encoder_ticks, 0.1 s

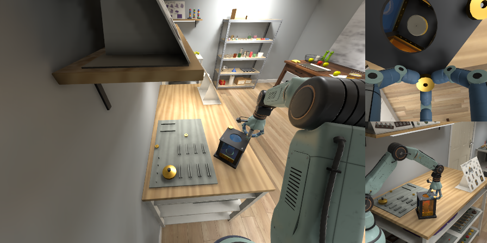R joints 24 31 88 2 57 18, 500 -220 173, -1 0 -100, 74 -68 -1, 20, tips 0 -19 131, 15 8 132, -16 9 132. Torso joints 312. Base. Head -5 41. Camera 53 203 712, 75 -6 -66, -8 -100 0
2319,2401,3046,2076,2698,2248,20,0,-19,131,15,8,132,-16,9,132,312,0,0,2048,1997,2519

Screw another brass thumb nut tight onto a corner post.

2319,2399,3048,2079,2697,2588,6,0,-13,128,5,3,125,-7,2,126,312,0,0,2048,1997,2519
